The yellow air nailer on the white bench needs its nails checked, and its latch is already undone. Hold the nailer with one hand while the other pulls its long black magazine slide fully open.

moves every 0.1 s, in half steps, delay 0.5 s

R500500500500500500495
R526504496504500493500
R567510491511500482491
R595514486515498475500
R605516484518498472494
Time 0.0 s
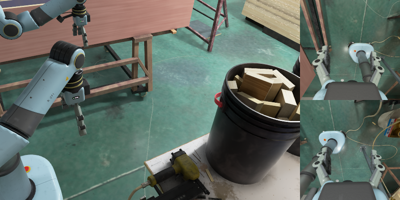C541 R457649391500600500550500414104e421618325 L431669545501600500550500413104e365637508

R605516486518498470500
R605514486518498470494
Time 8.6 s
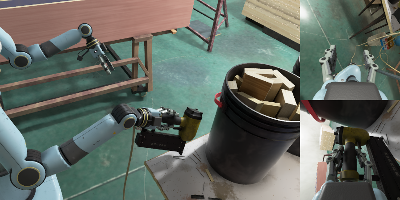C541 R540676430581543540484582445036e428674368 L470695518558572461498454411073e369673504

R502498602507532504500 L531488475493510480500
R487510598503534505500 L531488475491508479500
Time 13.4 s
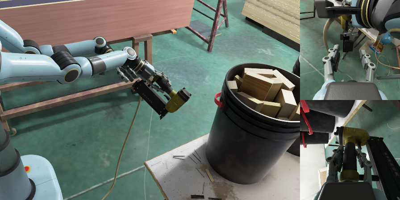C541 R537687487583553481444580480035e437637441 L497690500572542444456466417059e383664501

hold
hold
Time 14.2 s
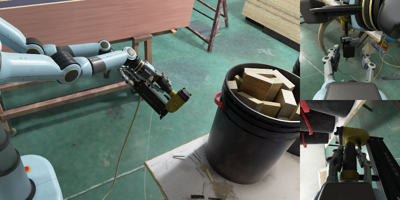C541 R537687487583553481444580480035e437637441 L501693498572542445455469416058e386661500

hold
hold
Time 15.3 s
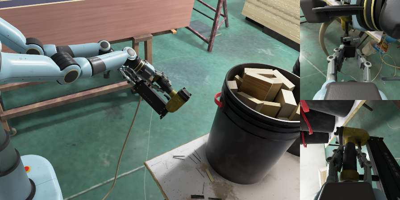C541 R538687487583553482444581480035e437638441 L501693498572542446456468416030e385662500

L419452547501502498500
L430458539
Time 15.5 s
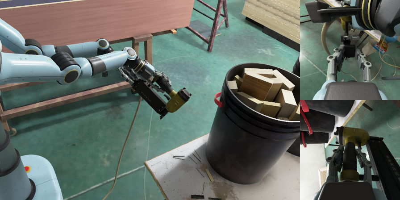C541 R538687487583553482444581481035e437638441 L497690501572543446456468416030e381665501

L447468529
R497490497498502499500 L462478519
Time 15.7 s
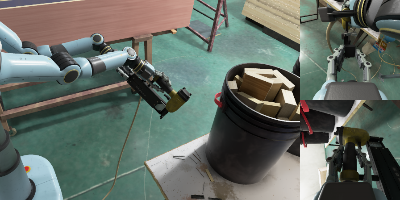C541 R538687487583553482444581481035e437638441 L488685507572543446456468416030e374669503

L476484512
L484488506
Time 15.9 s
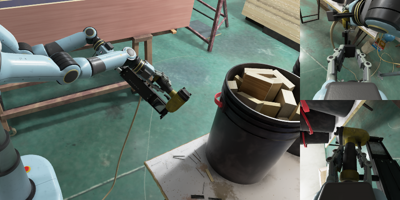C541 R538687487583553482445581481035e437638441 L480680512573543446456468416030e368672507

L489492503
hold
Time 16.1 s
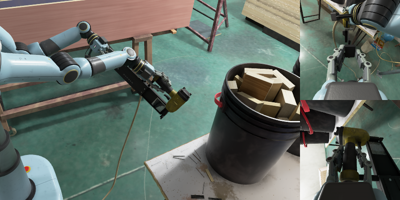C541 R538687487583553482445581480035e437638441 L473677516573543446456468416030e364673510

hold
hold
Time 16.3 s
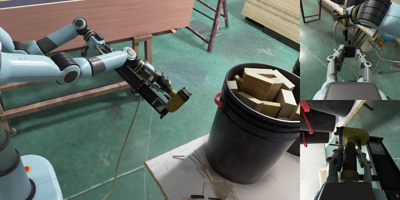C541 R538687487583553482445581480035e437638441 L470675518573543446457468416030e362674511

hold
hold
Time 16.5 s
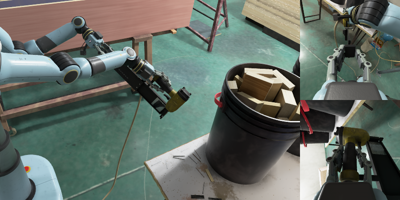C541 R537687488583553483444581481035e437639441 L470674519573543446457468416030e362674512

hold
hold
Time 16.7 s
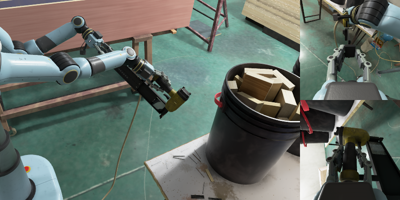C541 R537687488583553483444581481035e436639441 L470674519573543446457468416030e362674512

hold
hold
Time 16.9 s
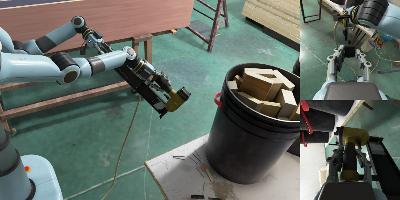C541 R537687488583553483444581481035e436639441 L470674519573543446457468416030e362674512

hold
hold
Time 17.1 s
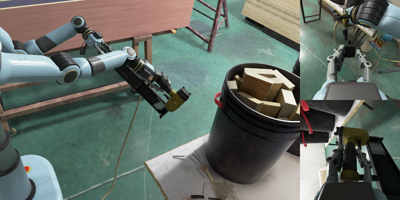C541 R537687488583553483444581481035e436639441 L470674519573543446457468416030e362674512

hold
L496498499500500500500
hold
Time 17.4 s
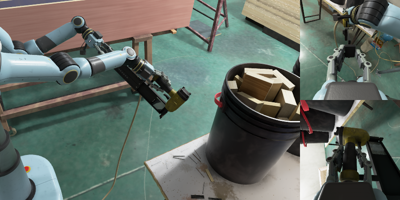C541 R537687488583553483444581481035e436639441 L470674519573543446456468416030e362674512

hold
L496496501
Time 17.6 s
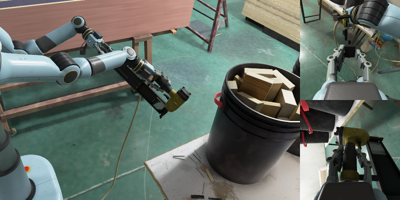C541 R537687488583553483444581481035e436639441 L470674519573543446456468416030e362674512

L496498499500500500500
hold
L496498499
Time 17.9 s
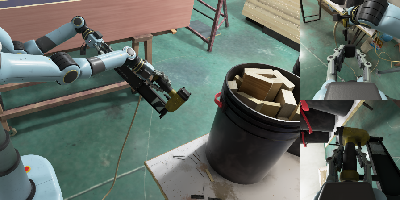C541 R537687488583553482444580480035e437638441 L470674518573542446457467416030e362674512

hold
L496498499
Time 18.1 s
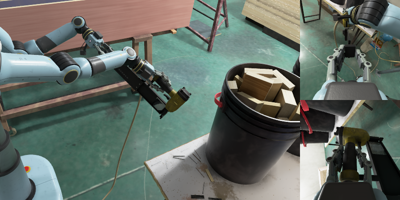C541 R537687488583553482444580480035e437638441 L470674518573542446457467416030e362674512

hold
hold
hold
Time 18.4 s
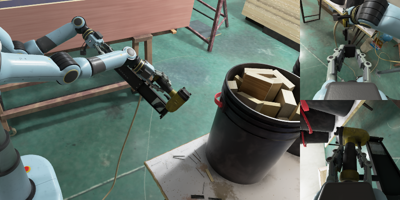C541 R537687488583553482444580480035e437638441 L470674518573542446457467416030e362674511

hold
L496496499500500500530
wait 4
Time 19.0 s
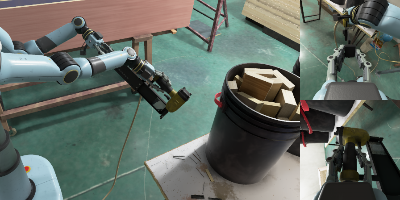C541 R538687487583553482444580480035e437638441 L470675518573542446457467416030e362674511

hold
R496490501 L488492507502502499500
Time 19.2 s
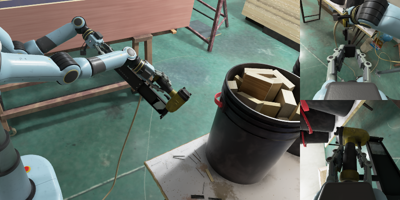C541 R538687487583553481444581480035e437637441 L470674518573542446457467416039e362674511

L466482520503502497500
R499488496499498498500 L449474530
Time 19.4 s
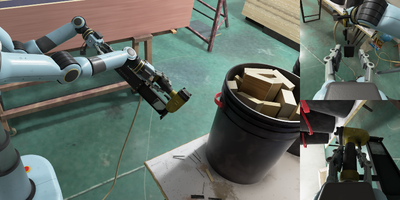C541 R538687487583553481444580480035e437637441 L470674518573542446457467416060e362674511

R507480483499492496500 L446470531
R520470464498484493500 L456472526
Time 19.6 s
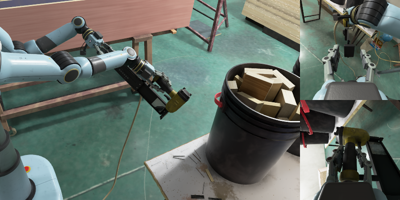C541 R538687487583553481444580480035e437637441 L470674518573542446457467416060e362674511

R535458439497474489500 L469480517500502500500
R543448422495470486500 L480488507
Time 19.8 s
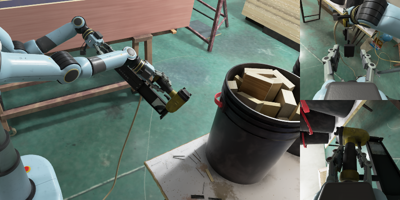C541 R538687487583553481444580480035e437637441 L469674519572543446456468416060e360674514

R539444413496466484500 L489492501
R530448411495466486500
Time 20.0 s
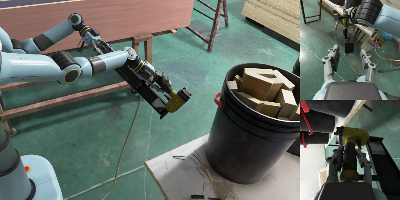C541 R538687487583553482444580479035e436642440 L463671523573542446456469416060e355674518

R516458407491466485500
R504468406489468487500
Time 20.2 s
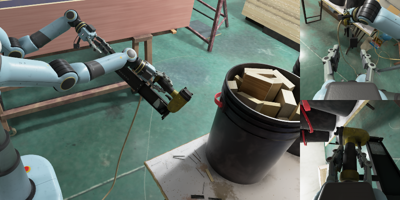C541 R540685483585552488447581475035e432651434 L459669525573542446456469416060e352674521

R490480404487468488500
R482484402485468488500
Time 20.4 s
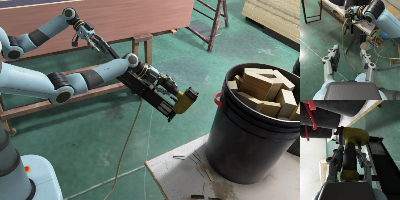C541 R545680474587549498454582468036e431659425 L458668526572543446455469416060e351674522

R477492399485470488500
R478494395485470488500
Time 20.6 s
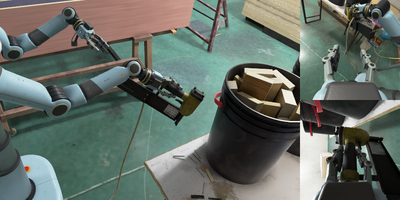C541 R548676465589546510461583461036e431666415 L457668526572543445455469416060e351674522

R483498394484470492500
R489496392482470491500
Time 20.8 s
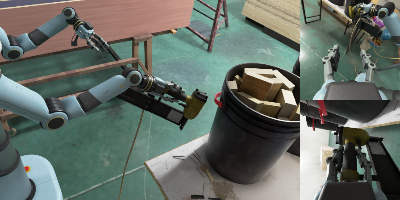C541 R548675456588543519470583453036e430671404 L457668526572542445455469416060e351674522

R494496391481472493500
R499496388479474494500
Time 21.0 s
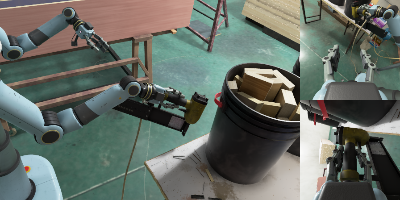C541 R546675446587541528479581445036e429674390 L457668526572542445455469416060e351674522

R501498388478474496500
R503502393476472496500
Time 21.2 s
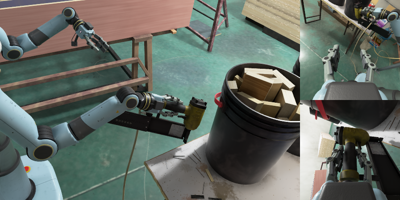C541 R543675435584540536489578439036e429674374 L457668526572542445455469416060e351674522

R504506400476472496500
R505510410477476492500
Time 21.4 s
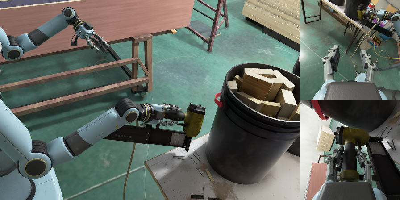C541 R542676425580542544498574433036e430670358 L457668526572542445455469416060e351674522

R504518422481480485500
R503528441484484475500
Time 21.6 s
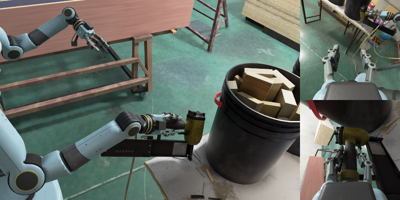C541 R542677414575544549506569428036e431663344 L457668526572542445455469416060e351674522

R502536461484488467500
R501542482484490465500
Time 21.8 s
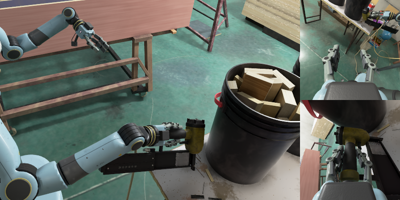C541 R542678404570548554515563424036e432656335 L457668526572542445455469416060e351674522

R497544495485490463500
R495544503484492465500
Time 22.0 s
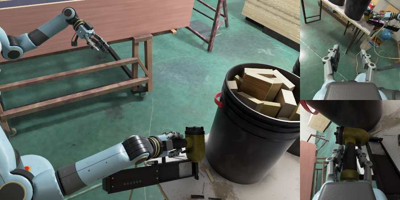C541 R543680395565550557524557422036e432651330 L457668526572542445455469416060e351674522

R493544504480496468500
R492542506475498469500
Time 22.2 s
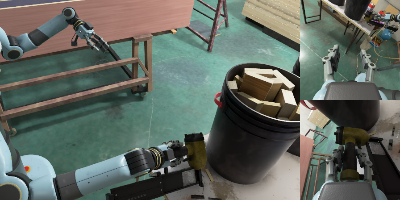C541 R543684390566546559534551421036e430652329 L457668526572543445455469416060e351674522

R490536506473500470500
R490536506476500475500
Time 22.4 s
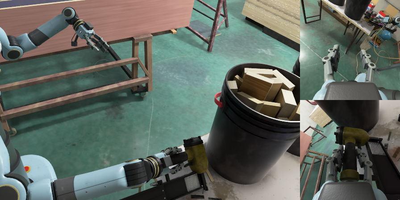C541 R544690389569541560544542421036e428656332 L457668526572543445455469416060e351674522

R490538506480502482500
R491534504484504490500
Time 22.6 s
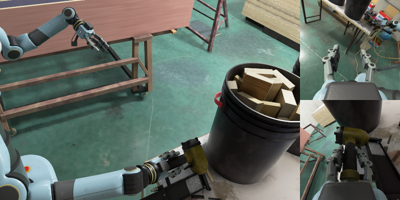C541 R544695389572535560550533420036e427659335 L457668526572543445455469416060e351674522

R489528501489502493500
R492518498493502494500
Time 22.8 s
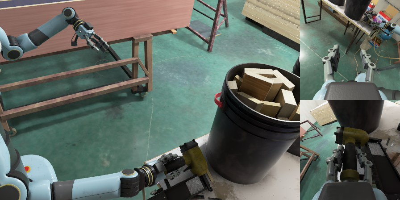C541 R543699390576532557554518418036e425662338 L457668526572542445455469416060e351674522

hold
R497508497
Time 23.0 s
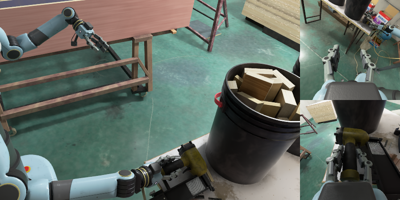C541 R542703391579531554555506416036e423665340 L457668526572542445455469416060e351674522

R497508497
hold
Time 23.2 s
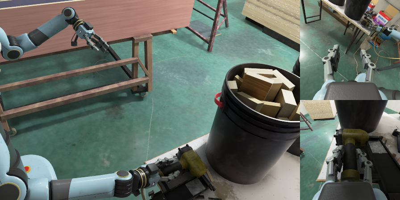C541 R542707391581531550553499416036e422667342 L457668526572542445455469416060e352674521

hold
hold
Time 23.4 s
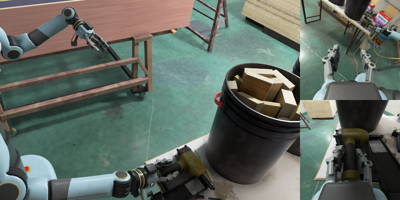C541 R541708391582529549553495415036e421667343 L457668526572542445455469416060e352674521

hold
L502500501
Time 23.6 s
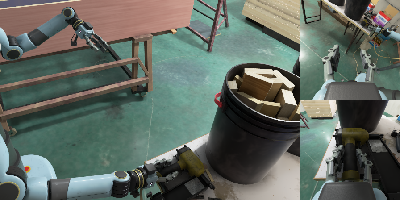C541 R541708391582530549553495415036e421667343 L457668526572542445455469416060e351674521

L501500502
hold
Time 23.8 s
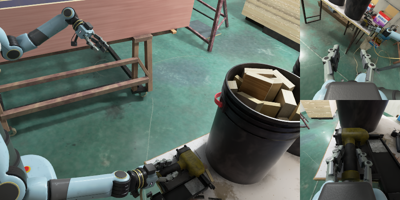C541 R541708391582529549553495415036e421667343 L457668526572542445455469416060e351674522

hold
hold
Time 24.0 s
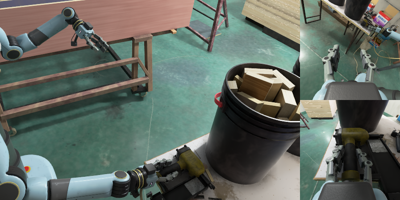C541 R541708391582529549553495415036e421667343 L457668526572542445455469416060e351674522

hold
hold
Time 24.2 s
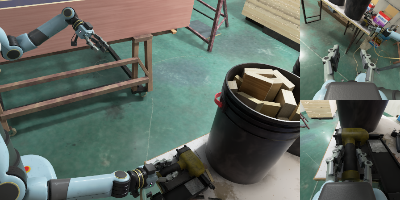C541 R541708391582529549553495415036e421667343 L457668526572542445455469416060e352674522

R500498500500502500500
hold
